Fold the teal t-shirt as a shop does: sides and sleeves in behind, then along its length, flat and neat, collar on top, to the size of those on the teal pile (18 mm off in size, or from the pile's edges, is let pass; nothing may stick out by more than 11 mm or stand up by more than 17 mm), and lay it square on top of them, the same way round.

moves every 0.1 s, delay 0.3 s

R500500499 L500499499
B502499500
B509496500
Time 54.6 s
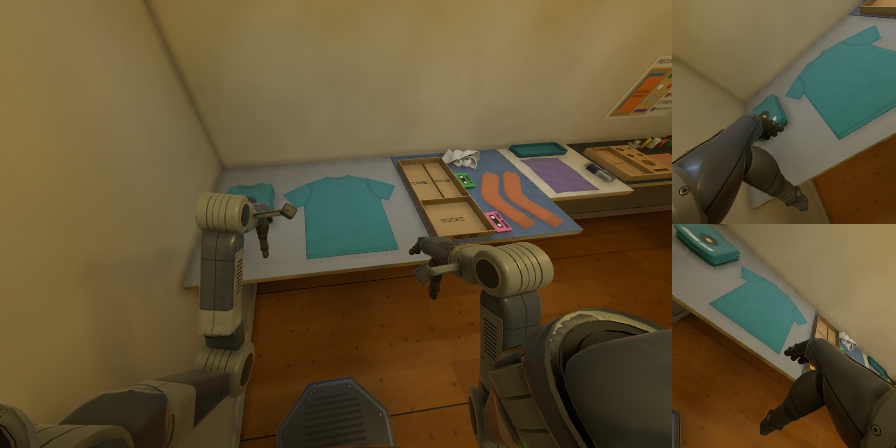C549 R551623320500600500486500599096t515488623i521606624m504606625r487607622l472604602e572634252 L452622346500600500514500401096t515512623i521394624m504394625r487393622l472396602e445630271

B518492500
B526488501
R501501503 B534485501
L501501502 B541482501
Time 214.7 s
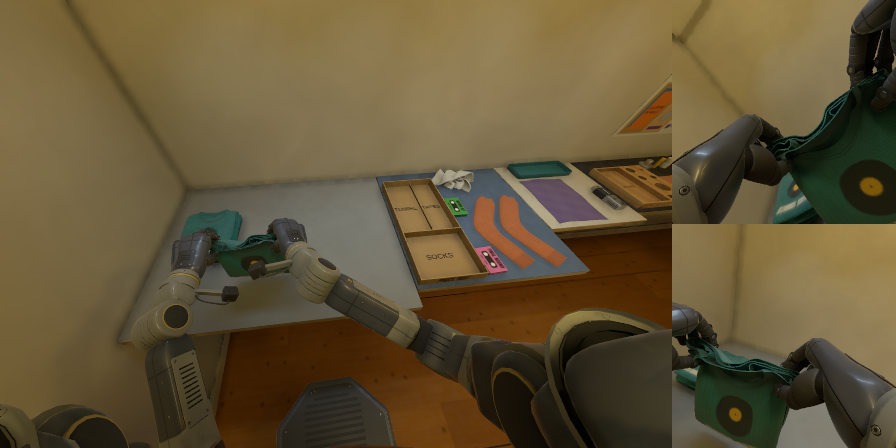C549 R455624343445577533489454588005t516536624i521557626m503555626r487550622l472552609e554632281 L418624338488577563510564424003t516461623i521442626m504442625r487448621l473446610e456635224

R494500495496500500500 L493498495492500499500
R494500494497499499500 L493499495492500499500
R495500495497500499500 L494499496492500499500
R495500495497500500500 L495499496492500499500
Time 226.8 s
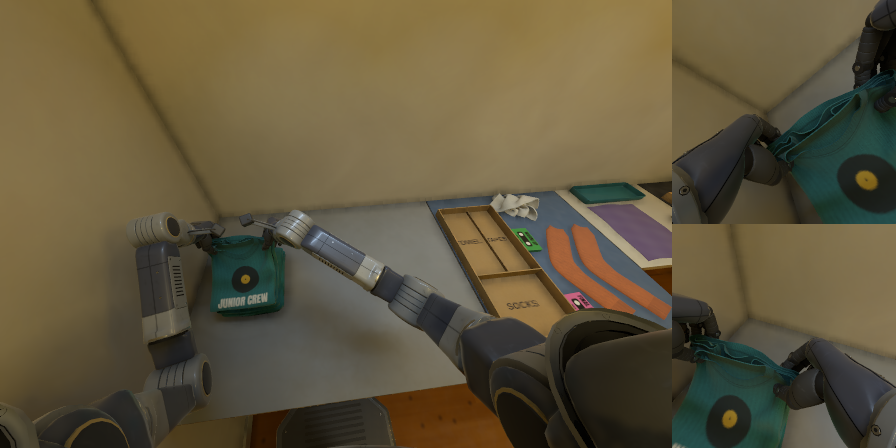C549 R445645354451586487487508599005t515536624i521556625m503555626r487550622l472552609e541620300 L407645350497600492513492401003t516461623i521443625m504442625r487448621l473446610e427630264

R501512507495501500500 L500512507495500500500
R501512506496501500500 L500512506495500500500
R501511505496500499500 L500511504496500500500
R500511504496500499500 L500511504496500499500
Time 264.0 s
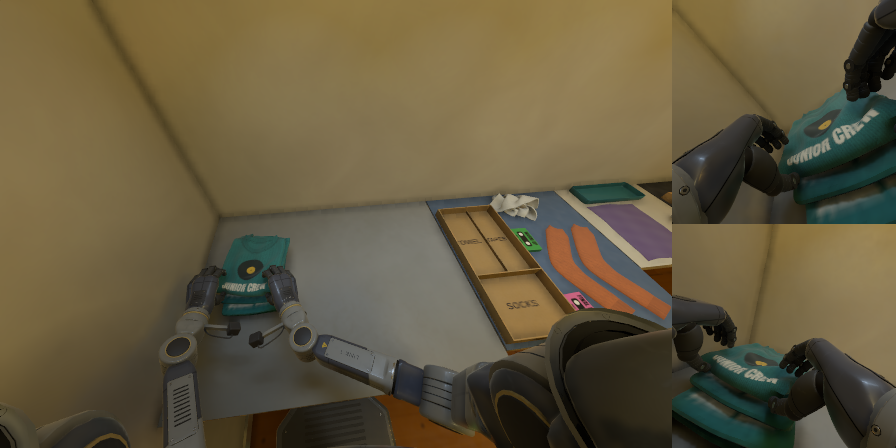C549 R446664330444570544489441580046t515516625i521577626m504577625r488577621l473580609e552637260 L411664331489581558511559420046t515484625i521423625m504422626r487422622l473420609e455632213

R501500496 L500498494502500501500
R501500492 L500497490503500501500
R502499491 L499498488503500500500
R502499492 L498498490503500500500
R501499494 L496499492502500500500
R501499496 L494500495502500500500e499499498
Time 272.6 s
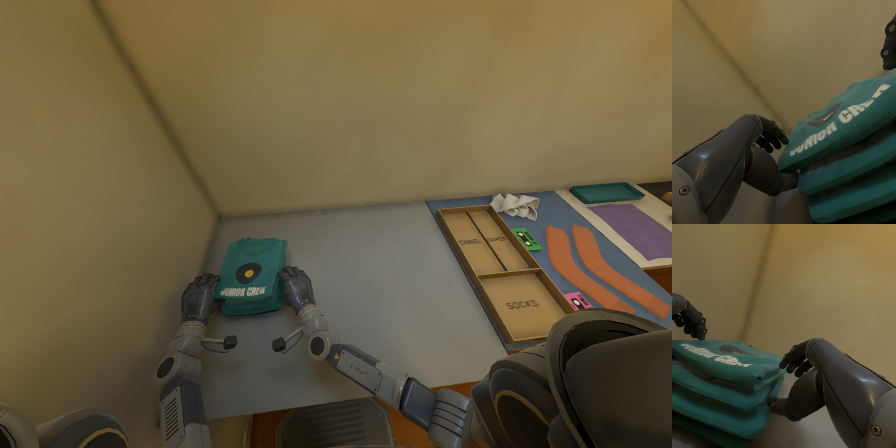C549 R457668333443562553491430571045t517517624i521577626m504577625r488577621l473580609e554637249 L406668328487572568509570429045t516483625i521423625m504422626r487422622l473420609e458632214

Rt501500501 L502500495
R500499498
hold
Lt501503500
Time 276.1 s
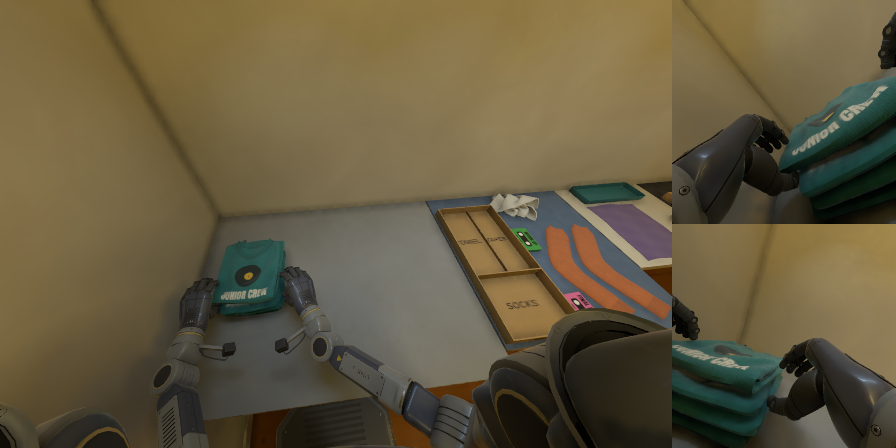C549 R459668332443562553491430571046t516516625i521577626m504577625r488577621l473580609e555637246 L407667325488572568509569429046t516483625i521423625m504422626r487422622l473420609e459631212

R503497490
hold
hold
hold
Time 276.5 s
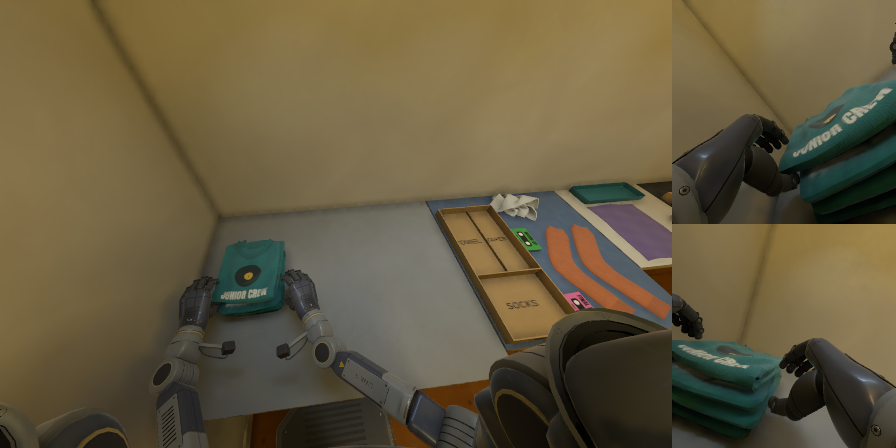C549 R460667328443562553491431571046t515517625i521577626m504577625r488577621l473580609e556636241 L407666325487572568509569429046t515484625i521423625m504422626r487422622l473420609e458631212

hold
R500500499
hold
R500500499
R500500499
R500500499 Lt501501499
hold
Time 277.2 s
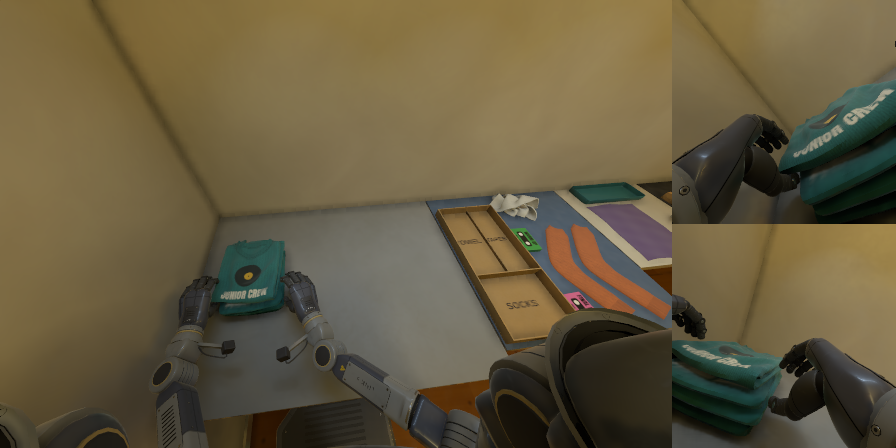C548 R460667328443562553491430571046t515517625i521577626m504577625r488577621l473580609e556636241 L406666325487572568509569429045t514483625i521423625m504422626r487422622l473420609e458631212

R501499498 Lt501495500i500505500m500506500r500505500l500504500
R501498495 Lt501496501
R501498492 Li500505500m500506500r500505500l500504500
R501497490 Lt500496500i500505500m500506500r500505500l500504500
R501496490 Lt500495500i500505500m500506500r500505500l500504500
R501497489 Lt500495500i500505500m500506500r500505500l500504500
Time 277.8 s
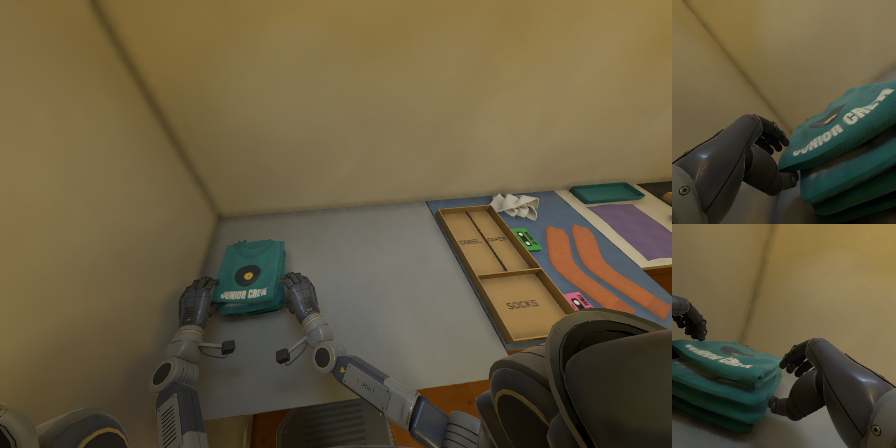C549 R460667326443562553491431571046t515517625i521577626m504577625r488577621l473580609e557636240 L406666325487572568509569429037t515480625i521428625m504428626r487427622l473424609e458631212

R500498489 Lt501495500i500505500m500506500r500505500l500504500
R499497490e499498492 Lt500495500i500505500m500506500r500505500l500505500
R499498491 Lt500495500i500505500m500506500r500506500l500505500
R498499493 Lt500495500i500505500m500506500r500506500l500505500
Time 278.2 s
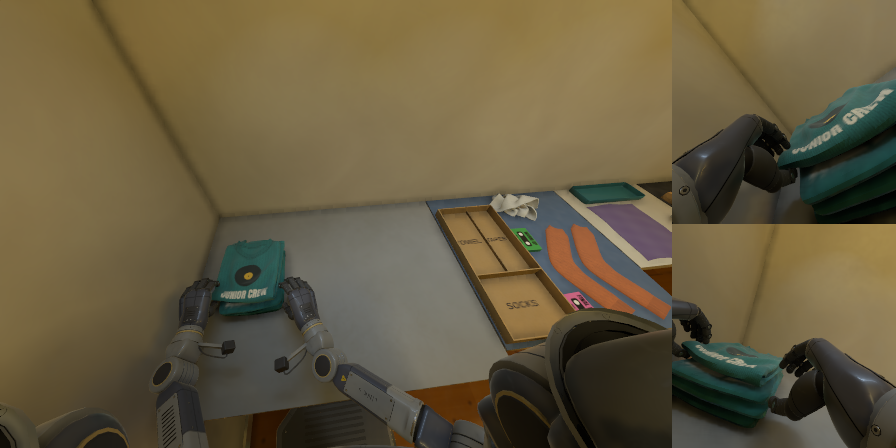C548 R460665321443562553491430571046t515517625i521577626m504577625r488577621l473580609e558635237 L406666325487572568509569429024t515474625i521434625m504436626r487433622l472429609e458631212

R496499494 Lt500495500i500505500m500506500r500506500l500505500
R494499495 Lt500494500i500505500m500506500r500506500l500506500
R492499495 Lt500494500i500506500m500506500r500506500l500506500
R491500495 Lt500494500i500506500m500506500r500506500l500506500
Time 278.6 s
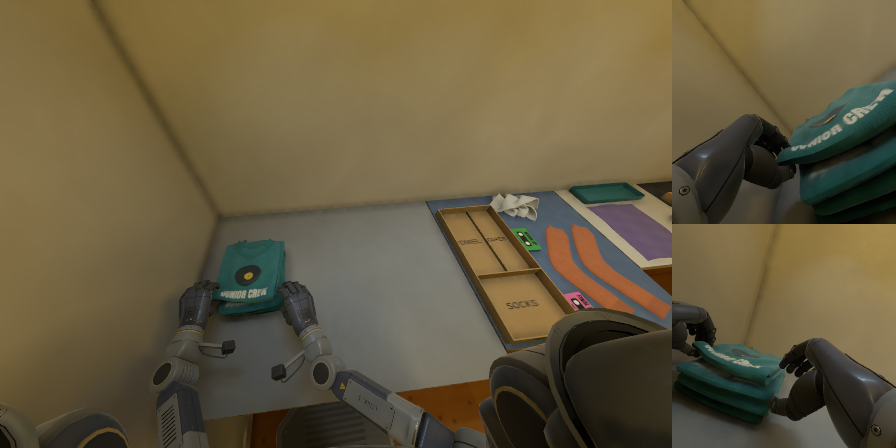C548 R459665318443562553491430571046t515517625i521577626m504577625r488577621l473580609e557635236 L406666325487572568509570429012t515469625i521440626m504444626r487440622l472436610e458631212

R490500496 Lt500493499i500507499m500506499r500506500l500506500
R489500496 Lt500492499i500508499m500505499r500506500l500506500
R489499497 Lt500496499i500508498r500505499l500506500
R490499497 Lt500491497i499506498l501506500
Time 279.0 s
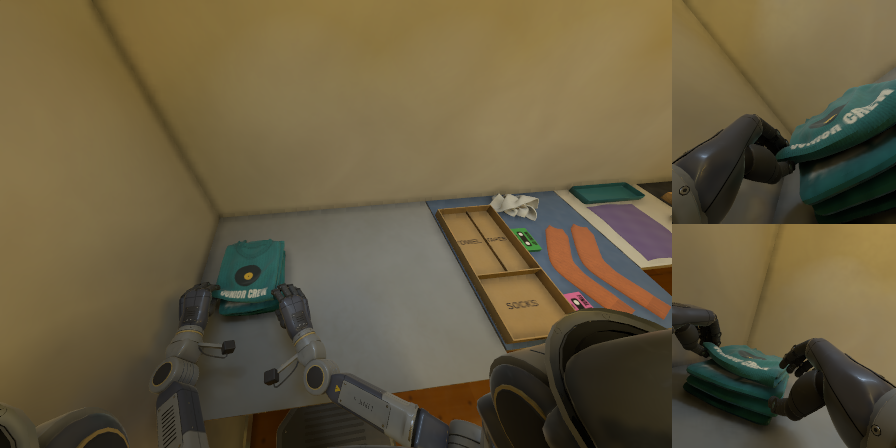C548 R455665317443562553491430571046t515517625i521577626m504577625r488577621l473580609e556636240 L406666325487572568509570429003t515465626i521444626m504450626r487448622l472443610e458631212

R492500497 Lt501484495i499509497m501505497
R495500498 Lt501479493i499511496m501506497
Lt501479493
hold
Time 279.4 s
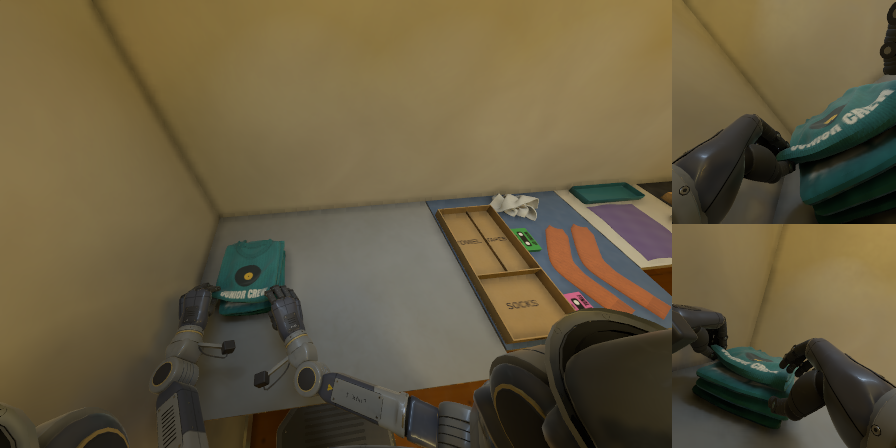C549 R450665315443562553491430571046t515517625i521577626m504577625r488577621l473580609e555637247 L406666325487572568509570429001t515465625i521446627m504451626r487453621l472450610e458631212

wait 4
L501498499
L502497499501500500500
L502496498502500500500
L502496497
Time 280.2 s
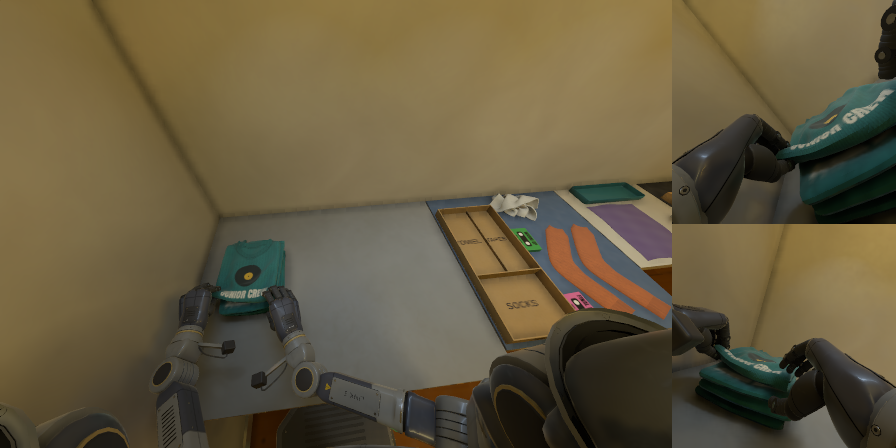C549 R450665315443562553491430571046t515517625i521577626m504577625r488577621l473580609e555637248 L406666325487572568509570429000t516463625i523446627m504451626r487453621l473451610e459631212

L503496497502500500500
L503497497
L503498497502500501500
L503498497
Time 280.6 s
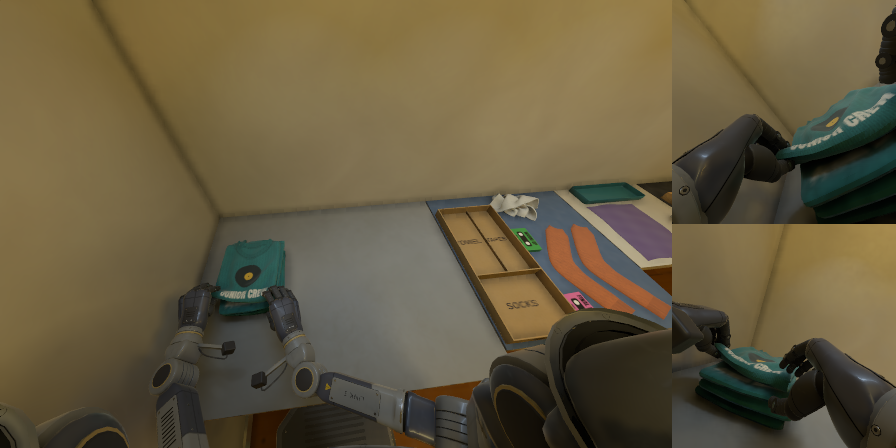C549 R450665315443562553491430571046t515517625i521577626m504577625r488577621l473580609e555637248 L407665325487570570509571430000t516463625i523446627m504451626r487453621l473451610e460631211

L502498496501500500500
L503498496501501500500
L503499496501500500500
L503500495501500500500
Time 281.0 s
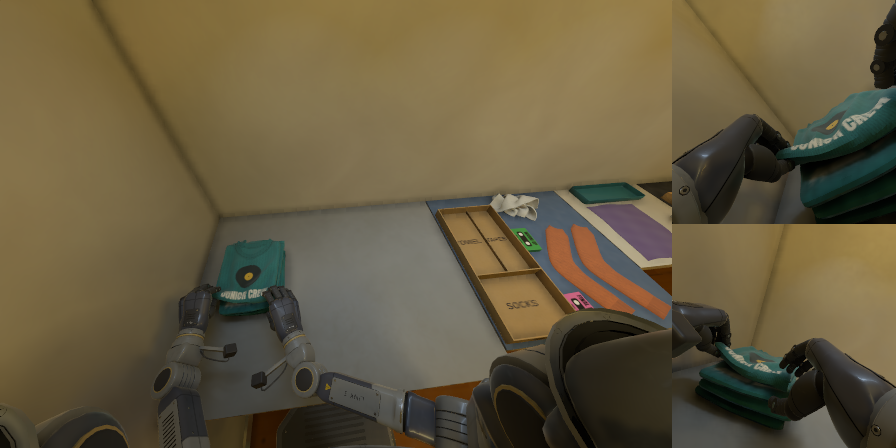C549 R450665315443562553491430571046t515517625i521577626m504577625r488577621l473580609e555637248 L408664324487569571509573432000t516463625i523446627m504451626r487453621l473451610e461630211

L502499496
L502499497501500501500
hold
L501500498
